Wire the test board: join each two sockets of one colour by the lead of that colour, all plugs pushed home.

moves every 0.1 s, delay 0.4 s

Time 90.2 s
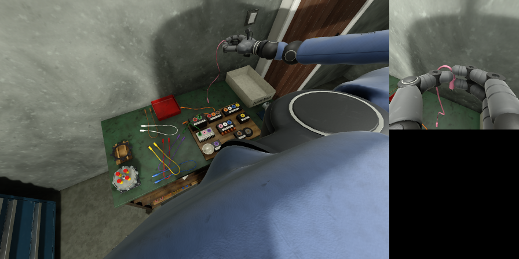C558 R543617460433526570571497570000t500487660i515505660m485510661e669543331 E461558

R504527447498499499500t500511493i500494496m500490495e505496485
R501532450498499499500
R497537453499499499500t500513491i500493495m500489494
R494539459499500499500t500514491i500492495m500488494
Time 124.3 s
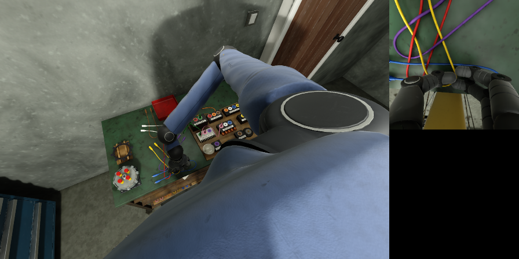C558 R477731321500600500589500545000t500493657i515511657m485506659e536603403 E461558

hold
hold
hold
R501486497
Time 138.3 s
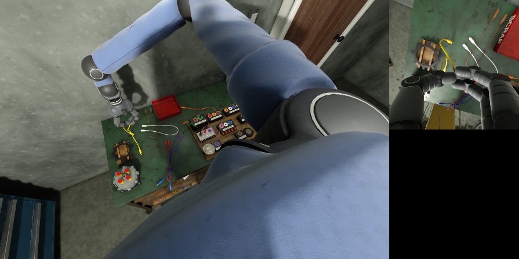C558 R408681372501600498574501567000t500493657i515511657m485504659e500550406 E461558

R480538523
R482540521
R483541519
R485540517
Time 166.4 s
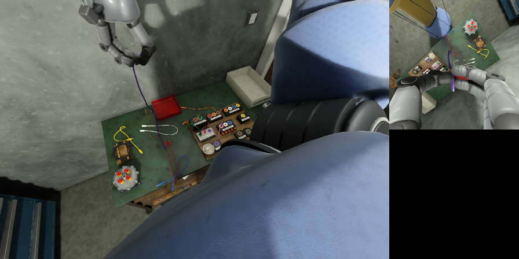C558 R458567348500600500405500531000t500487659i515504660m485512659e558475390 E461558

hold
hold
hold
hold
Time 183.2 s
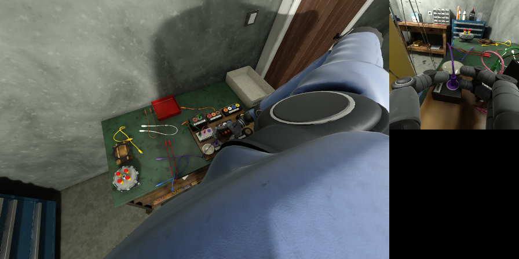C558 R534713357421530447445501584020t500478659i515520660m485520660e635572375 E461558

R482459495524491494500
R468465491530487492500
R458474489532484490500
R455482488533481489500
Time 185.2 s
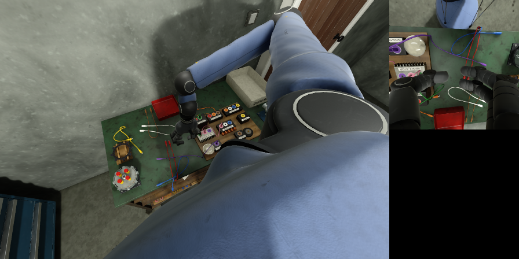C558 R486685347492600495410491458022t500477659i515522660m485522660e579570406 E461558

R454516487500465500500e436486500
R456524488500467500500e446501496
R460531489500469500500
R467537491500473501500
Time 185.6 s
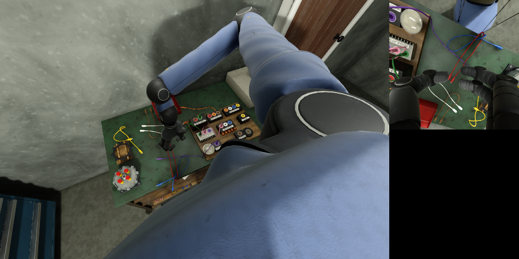C558 R471687343500600500435500424022t500477659i515522660m485522660e547572411 E461558

R473539492500479501500
R480534494500488501500
R486526495e490517494
R494513497e499509498
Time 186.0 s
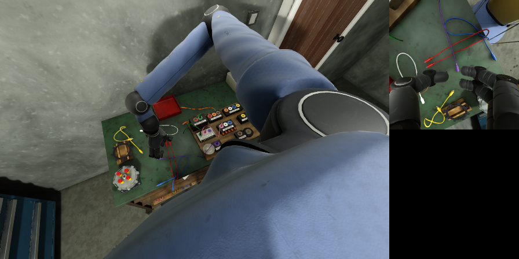C558 R452697338501600500482500402022t500477659i515522660m485522660e520572410 E461558

Re504504500
R501499499
hold
hold
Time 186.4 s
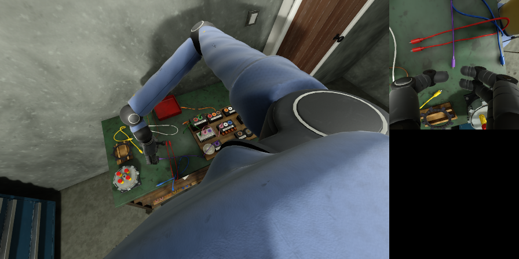C558 R442713335501600500503500400022t500477659i515522660m485522660e510581406 E461558

hold
R507509499500499500500
R514519500500498500500
R517527501501498500500
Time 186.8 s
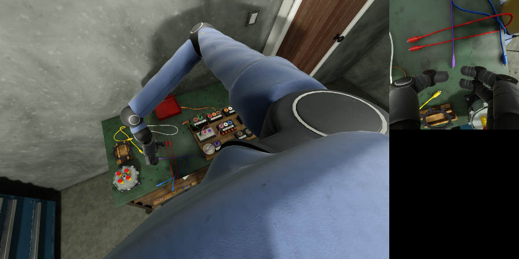C558 R441713335500600500502500400022t500477659i515522660m485522660e510582406 E461558

R514530502
R509526500500499501500e511514498
R504520499
R500514499
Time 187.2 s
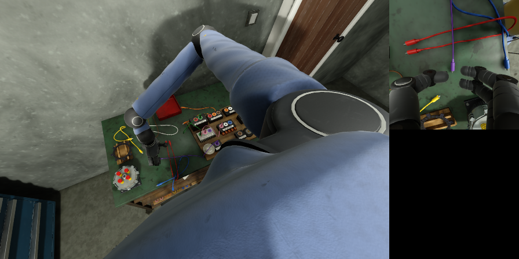C558 R445718336501600500504500400022t500477659i515522660m485522660e513585406 E461558

R500509499
R500503499
R500503499
hold
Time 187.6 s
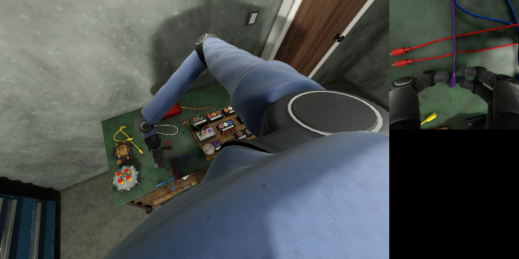C558 R448730336500600500505500400022t500477659i515522660m485522660e516592404 E461558

Rt500499501
hold
hold
Rt500504501i500496501m500496501
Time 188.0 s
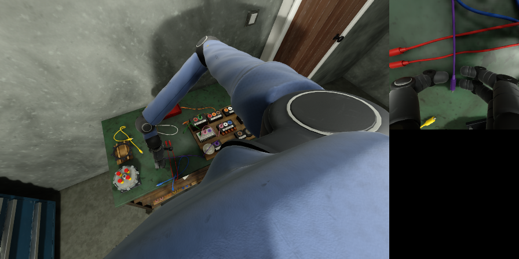C558 R448732336500600500505500400022t500477658i515521659m485521660e516593404 E461558

hold
Ri500496501m500496501
Rt500503501i500496501m500495501
Rt500503501i500496501
Ri500496500m500495500
Rt500503500i500495500m500495500
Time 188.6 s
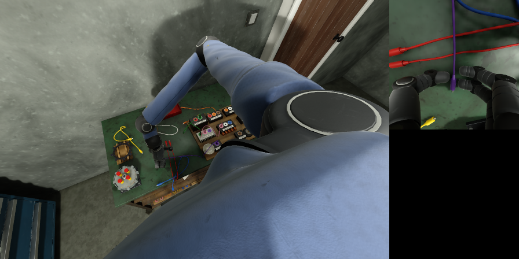C558 R448732336500600500505500400016t500480658i515518659m485519660e516593404 E461558

Rt500503500m500495500
Rt500503501i500496501m500496501
Rt500498501i500496501m500501501
Ri500496501
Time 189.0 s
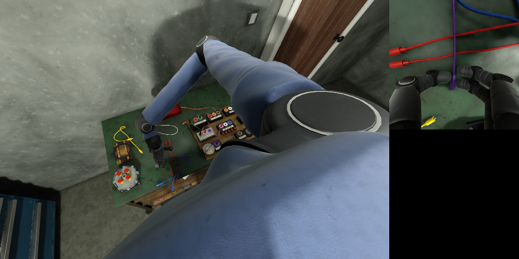C558 R448732337500600500505500400009t500483658i515515660m485514660e517593404 E461558

Ri500496500
Ri500496501
Ri500496501
Ri500496501
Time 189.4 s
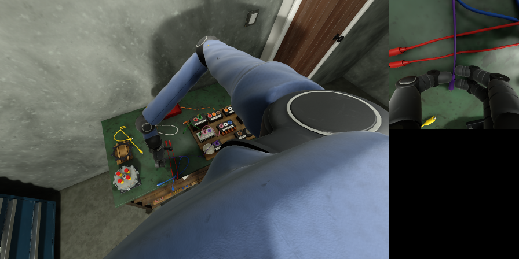C558 R448732336499600500505500400004t500484658i515510659m485511660e517593404 E461558

Rt500500501i500501501m500501501
Rt500505499i500498499m500497499
Rt500509496i500495497m500493497
Rt500512494i500492496m500491496
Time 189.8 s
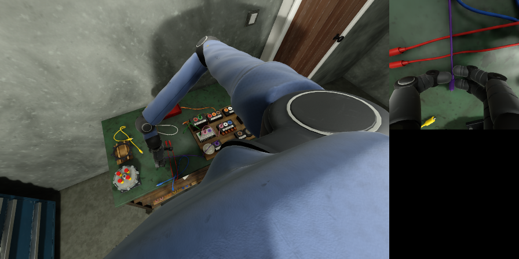C558 R448732336500600500505500400003t500483658i515506659m485511659e516593404 E461558

Ri500492496m500491496
hold
Rt500510495
Rm500491496
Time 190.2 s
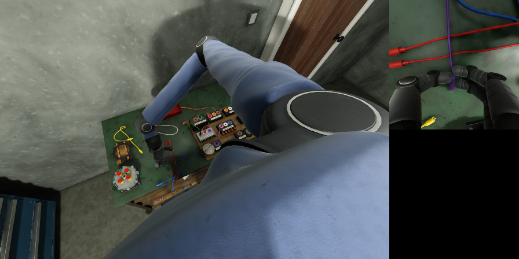C558 R448732336500600500505500400000t500486657i515505658m485511659e516593404 E461558

hold
hold
R500498498
R500494498
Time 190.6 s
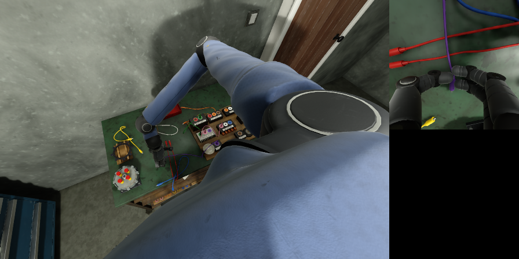C558 R448732336500600500506500400000t500487657i515504658m485511659e517593404 E461558

R499491498t500509496m500491497
R499487498t500505497i500495498m500494498
R500478498500501499500t500504498i500496499m500495499
R500468498500503500500
R502457500500512504500t500506498i500496498m500494498e520476510
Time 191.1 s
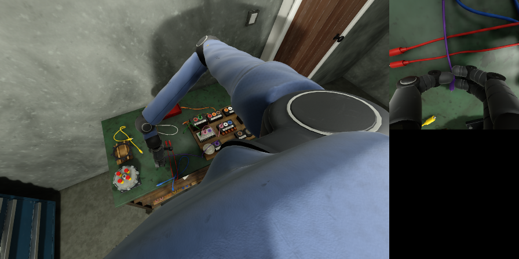C558 R449731336500600500505500400000t500487657i515505659m485511659e517593404 E461558

R506451501499520509500t500506497e539472513
R508454503497522513500i500495497e557473513
R509462503495522515500t500507496i500494497m500492496e572483509
R510467504494521516500t500509495i500493496m500491496e582493502
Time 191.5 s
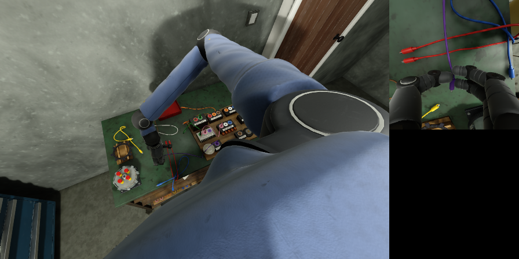C558 R449720336499600500501500400000t500486658i515504660m485511660e517588406 E461558

R510473504494518516500t500510494i500492495m500490495e585499496
R510476504493517516500t500511493i500491494m500489494e588502489
R510478504492516515500t500512493e586502484
R511480506492516515500e587502479
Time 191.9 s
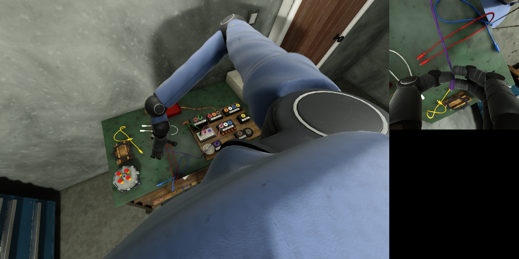C558 R452701338478598499468492405000t500486659i515504660m485511661e539577411 E461558

R513483507491515516500e587500473
R514484507490515516500e583499469
R515484508489515516500i500491494
R518485510486516517500
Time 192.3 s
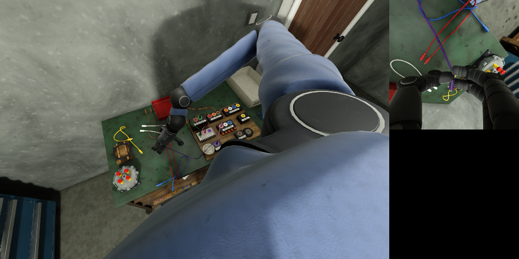C558 R455692339459591497451475416000t500487659i515504660m485510660e572577407 E461558

R522487512484516518500
R525489515481517519500
R530491518476519522500
R535494520473519523500
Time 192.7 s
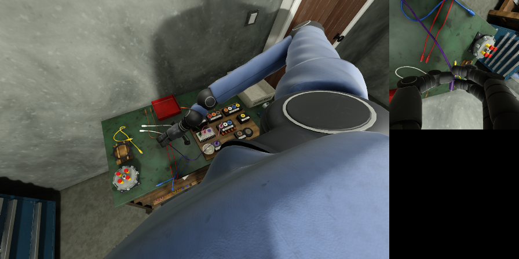C558 R460684343440580496441452435000t500487659i515504660m485510660e604577396 E461558

R538497522470517522500
R538499521468515519500
R539501522465514515500
R539501523464513510500
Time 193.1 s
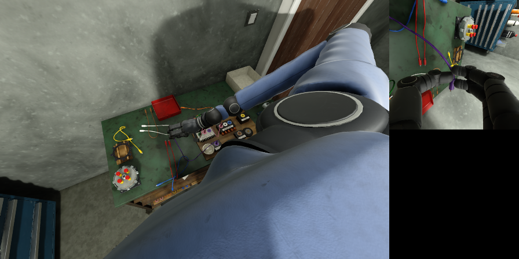C558 R471678351416555493448418478000t500487659i515504660m485510660e629572380 E461558

R540501523464511504500
R541501523464510500500
R541502524464510499500
R542504525464510498500
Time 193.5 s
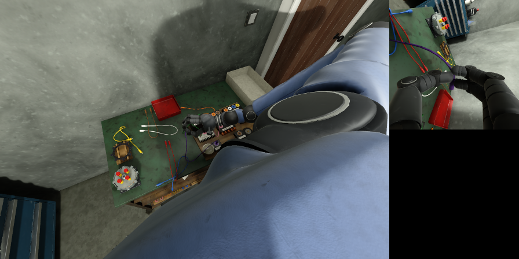C558 R487677361405530493470411533000t500487659i515504660m485510660e640567371 E461558

R543509525466509498500
R540518523468509498500
R530534517471508499500
R518545510476507499500
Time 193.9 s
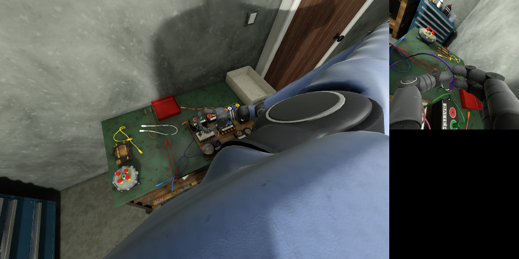C558 R505678372404526493479443580000t500487659i515504660m485510660e646560366 E461558

R508546504485505499500e476535521
R502540500494502499500
R499530499
R499519497i500492495m500490495
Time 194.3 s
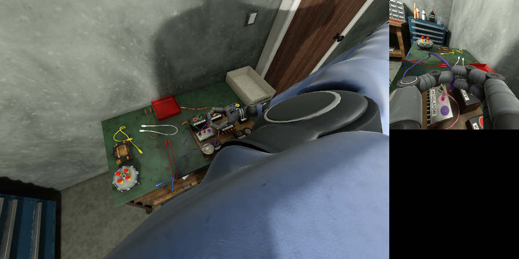C558 R520690382404526493489487599000t500487659i515504660m485510660e647560365 E461558

R499507498500501500500t500511494
Rt500507496i500495497m500493497
R500498498t500506497i500496498m500494498
hold
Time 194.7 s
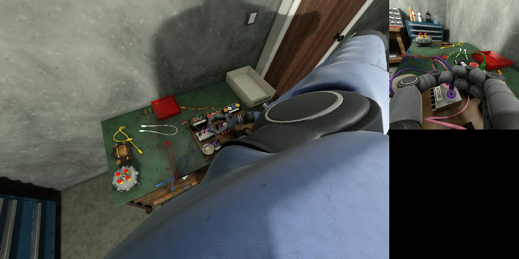C558 R522705382404526493492497600000t500487659i515504660m485510660e638573372 E461558

Rm500494497
hold
hold
R497502500502500500500
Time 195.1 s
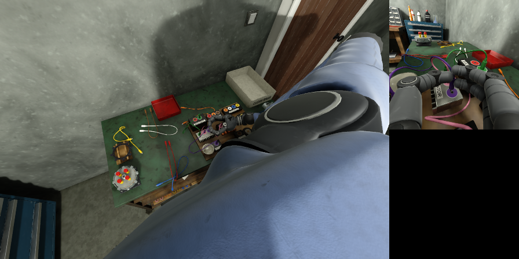C558 R522707382404526493492497600000t500487659i515504660m485510661e637575373 E461558

R494506500503499500500
R495506499
R497504499
R499502499
R499501499
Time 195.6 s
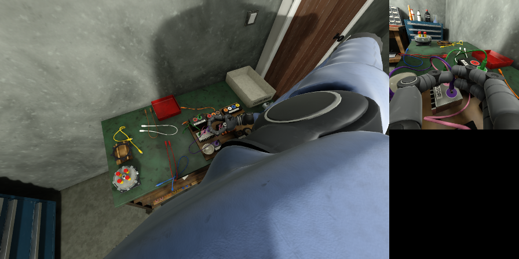C558 R522707382404526494492497600000t500486659i515504660m485510661e636576373 E461558

R499501499
R499501498t500507496i500495497m500493497
R501501498t500508495i500494496m500492496
R503502499t500509494i500493495
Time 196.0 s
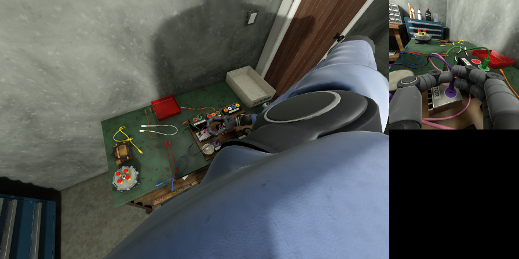C558 R520710383404526493491495599000t500487659i515504661m485510661e635578374 E461558

R504501499t500510494i500492495m500490495
R505501499t500512493i500491494
R506501499t500513492i500491494m500489494
R507501498t500511493i500492495m500490495
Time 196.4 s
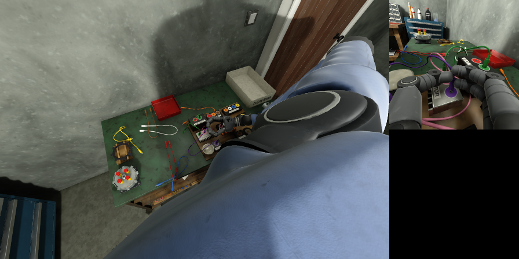C558 R520711383404526493492495599000t500487659i515504661m485510661e634579374 E461558

Rt500509495i500494496m500492496
Rt500506496i500496498m500494497
R504502499t500504498i500498499m500495498
hold
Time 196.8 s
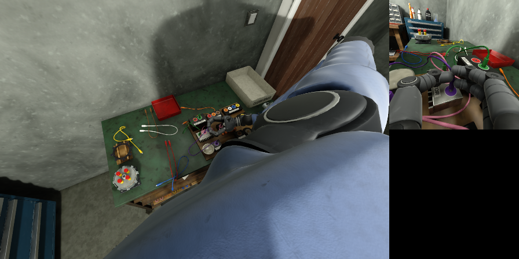C558 R521711383404526493492495600000t500487659i515503660m485510661e635579374 E461558

hold
hold
hold
R504501500500500508500
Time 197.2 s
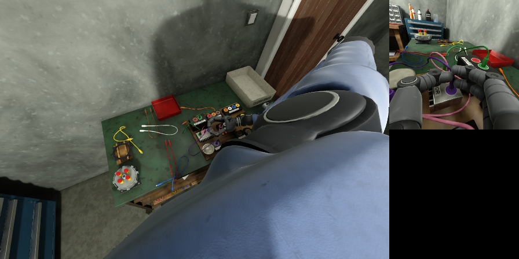C558 R522711383403525493492495600000t500486660i515503660m485510661e635579374 E461558

R506501500499500515500
R505502498499500511500t500506496i500496498
R502503497
R501506497t500507496m500495498
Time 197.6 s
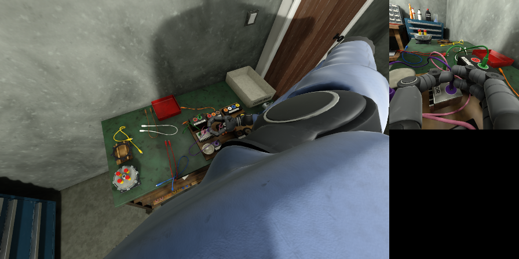C558 R522711383403525493492495600000t500486660i515503660m485509661e635579374 E461558

R502508498t500507495i500495497m500495497
R503510498
R502509499t500508495i500495497m500494497
hold
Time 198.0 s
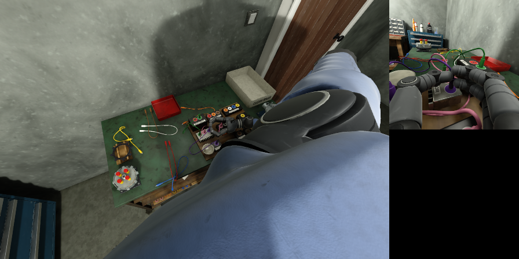C558 R523711383401511493493495600000t500486660i515504660m485509661e630590374 E461558

R501506498t500510494i500495497m500493496
hold
hold
R501503499t500511493i500494496m500491495
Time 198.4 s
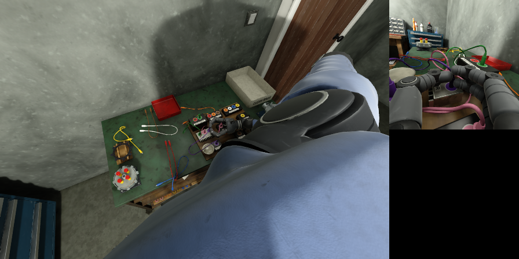C558 R523713384401511493492495600000t500485660i515503660m485509661e629592375 E461558

R500500499
Rt500507495i500499498m500496497
Rt500499498i500510500m500504499
Rt500493499i500517500m500510499
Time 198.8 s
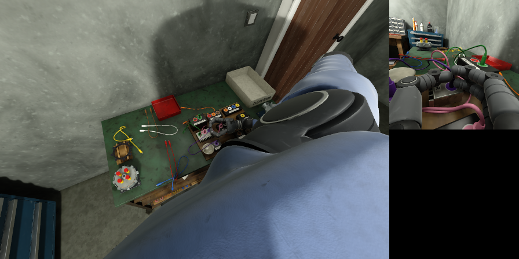C558 R523713384401511493492495600000t500486660i515503660m485509661e629592375 E461558

Rt500492500i500517501m500511500
Rt500493500m500510501
Rt500498499i500504500m500504500
Rt500500499m500501500
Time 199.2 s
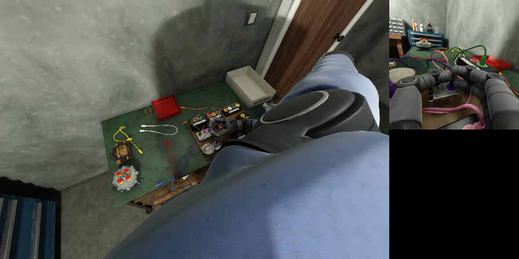C558 R523712383401511493492495600002t500484660i515507659m485511660e630591374 E461558

Rm500499500
hold
hold
hold
R507486499t500499500i500501500m500501500
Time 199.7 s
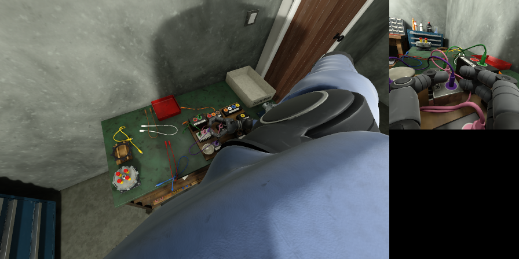C558 R523713383401511493493495600021t500478659i515520660m485521660e629592374 E461558

R514472498e513477497
R515456498e520463494
R511445498i500501500m500501500
R507440498
R502442498
